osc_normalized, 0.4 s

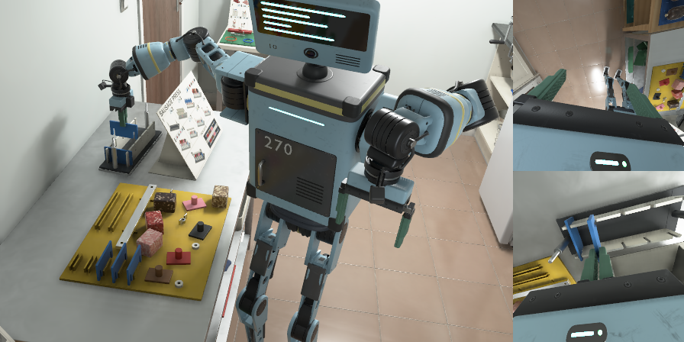R -12 -767 166, -1 0 -100, -95 -32 1, 5. L 479 354 506, 0 0 -100, 0 -100 0, 110. Base. Camera 1300 545 1130, -74 -40 -54, -52 85 7

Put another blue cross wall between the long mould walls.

[-0.008, -0.005, -0.041, 0.012, -0.008, 0.000, 1.00, 0.000, 0.000, 0.000, 0.000, 0.000, 0.000, -1.00, 0.000, 0.000, 0.000]
